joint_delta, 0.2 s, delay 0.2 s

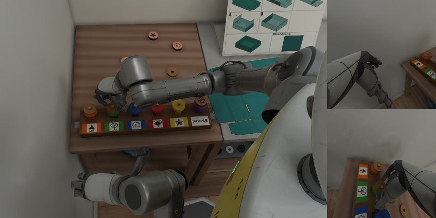R joints 17 33 -38 119 18 -86 49, 544 -191 853, -14 3 -99, 99 6 -13, 24, tips 15 23 122, 17 77 124, 7 48 72, -11 45 63. L joints 2 7 -56 134 -34 -105 80, 410 46 926, 19 -29 -94, -86 -51 -2, 104, tips 9 10 133, 25 -112 135, 6 -113 135, -11 -113 131. Torso joints 792. Base. Camera 202 209 1718, 19 -48 -86, -88 -47 7

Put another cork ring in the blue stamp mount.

R506525514514540512463508t499495501i499507501m500500507r500499507
